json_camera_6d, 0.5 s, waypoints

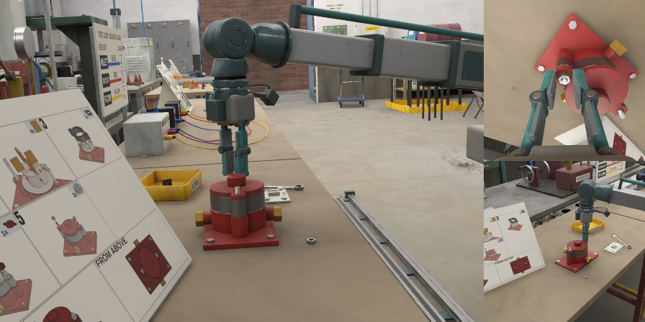R -12 12 974, 5 98 20, 66 11 -74, 21. Base. Camera 302, -5 -98 -20
{"arm": {"position": [-0.012, 0.012, 0.974], "rotation": [0.748, -0.168, 0.642, 0.662, 0.114, -0.741], "gripper": 0.021}, "base": [0.000, 0.000, 0.000]}

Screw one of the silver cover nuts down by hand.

{"arm": {"position": [-0.012, 0.012, 0.973], "rotation": [-0.413, -0.155, 0.897, 0.909, -0.128, 0.397], "gripper": 0.021}, "base": [0.000, 0.000, 0.000]}
